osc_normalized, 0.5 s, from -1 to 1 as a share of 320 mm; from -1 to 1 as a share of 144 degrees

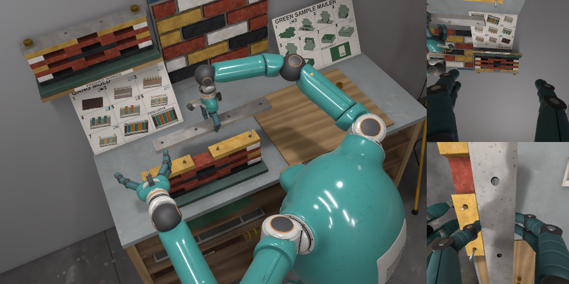R 535 -38 240, 0 0 -100, 90 -43 0, 49, tips 0 -34 145, 12 33 147, -12 33 146. L 434 349 460, 88 -41 -24, 42 91 0, 126, tips 0 75 145, 12 -74 147, -12 -74 147. Base. Camera -280 718 1421, 48 -44 -76, -75 -65 -10

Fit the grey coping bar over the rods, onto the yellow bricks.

[0.002, 0.039, 0.001, -0.002, -0.002, -0.003, 0.45, 0.000, 0.000, 0.000, 0.000, 0.000, 0.000, 0.000, 0.000, 0.000, 0.000, 0.000, 0.000, 0.000, 0.000, 0.000, -1.00, 0.000, 0.000, 0.000, 0.000, 0.000, 0.000, 0.000, 0.000, 0.000, 0.000, 0.000, 0.000]
